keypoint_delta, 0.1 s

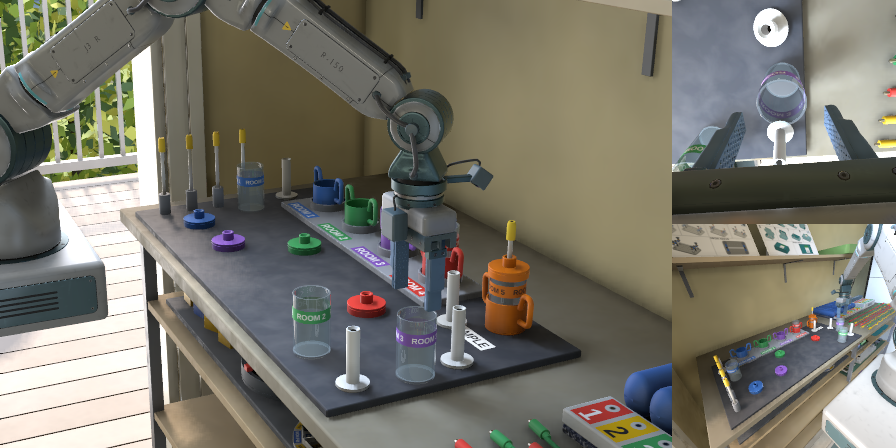R 106 519 1247, 0 100 0, 44 0 -90, 73. Base. Camera 656, 0 33 95, 100 0 0

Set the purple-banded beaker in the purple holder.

R502520503501500501501500501 B500500500
